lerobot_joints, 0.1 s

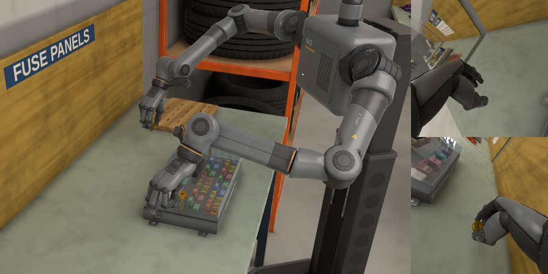R joints 44 80 -66 101 91 -30 -16, 580 -319 90, 1 -1 -100, 76 65 0, 22, tips 16 27 123, 25 67 125, 6 64 124, -14 42 57. L joints 33 40 -32 92 18 -82 62, 667 282 160, 0 1 -100, -89 -46 0, 34, tips 17 -22 124, 26 -72 125, 6 -72 124, -13 -40 67. Torso joints 754. Base. Camera 884 1236 872, -28 -84 -46, -96 28 5
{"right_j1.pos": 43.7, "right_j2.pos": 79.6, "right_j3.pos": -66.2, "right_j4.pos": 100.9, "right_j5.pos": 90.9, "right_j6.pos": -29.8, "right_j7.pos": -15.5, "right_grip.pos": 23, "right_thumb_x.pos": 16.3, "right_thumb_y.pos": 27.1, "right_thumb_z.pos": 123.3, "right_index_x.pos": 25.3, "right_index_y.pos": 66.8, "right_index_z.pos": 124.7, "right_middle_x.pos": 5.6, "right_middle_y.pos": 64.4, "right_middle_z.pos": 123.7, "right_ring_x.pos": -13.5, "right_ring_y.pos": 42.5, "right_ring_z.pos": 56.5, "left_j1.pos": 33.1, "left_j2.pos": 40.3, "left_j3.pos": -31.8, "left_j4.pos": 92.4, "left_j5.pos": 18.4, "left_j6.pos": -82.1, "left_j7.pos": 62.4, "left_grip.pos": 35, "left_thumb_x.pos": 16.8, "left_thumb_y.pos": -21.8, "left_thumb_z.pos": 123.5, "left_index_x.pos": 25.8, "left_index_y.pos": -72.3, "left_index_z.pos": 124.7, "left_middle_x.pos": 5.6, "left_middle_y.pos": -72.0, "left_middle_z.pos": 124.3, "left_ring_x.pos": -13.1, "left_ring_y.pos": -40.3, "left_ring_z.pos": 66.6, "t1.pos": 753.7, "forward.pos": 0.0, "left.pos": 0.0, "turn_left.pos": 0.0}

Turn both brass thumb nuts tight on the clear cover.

{"right_j1.pos": 44.5, "right_j2.pos": 80.0, "right_j3.pos": -62.2, "right_j4.pos": 100.0, "right_j5.pos": 102.8, "right_j6.pos": -36.8, "right_j7.pos": -31.5, "right_grip.pos": 7, "right_thumb_x.pos": 17.9, "right_thumb_y.pos": 38.2, "right_thumb_z.pos": 120.5, "right_index_x.pos": 24.3, "right_index_y.pos": 58.8, "right_index_z.pos": 123.0, "right_middle_x.pos": 5.6, "right_middle_y.pos": 60.9, "right_middle_z.pos": 122.3, "right_ring_x.pos": -13.3, "right_ring_y.pos": 41.9, "right_ring_z.pos": 56.9, "left_j1.pos": 33.1, "left_j2.pos": 36.3, "left_j3.pos": -33.8, "left_j4.pos": 94.1, "left_j5.pos": 13.0, "left_j6.pos": -90.3, "left_j7.pos": 71.4, "left_grip.pos": 35, "left_thumb_x.pos": 16.9, "left_thumb_y.pos": -21.5, "left_thumb_z.pos": 123.6, "left_index_x.pos": 25.7, "left_index_y.pos": -72.4, "left_index_z.pos": 124.7, "left_middle_x.pos": 5.6, "left_middle_y.pos": -72.1, "left_middle_z.pos": 124.3, "left_ring_x.pos": -13.1, "left_ring_y.pos": -40.3, "left_ring_z.pos": 66.7, "t1.pos": 753.7, "forward.pos": 0.0, "left.pos": 0.0, "turn_left.pos": 0.0}
